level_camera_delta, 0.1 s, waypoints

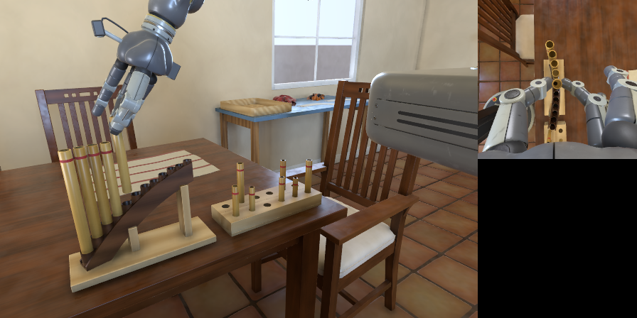R -237 102 553, -46 86 -23, -45 -1 89, 12, tips 0 -20 175, 30 94 176, 0 16 178, -30 95 176. Camera 402, -1 32 95, 100 3 0

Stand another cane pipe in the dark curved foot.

R496511499500500500488t500514495i500500500m500479491r500500500
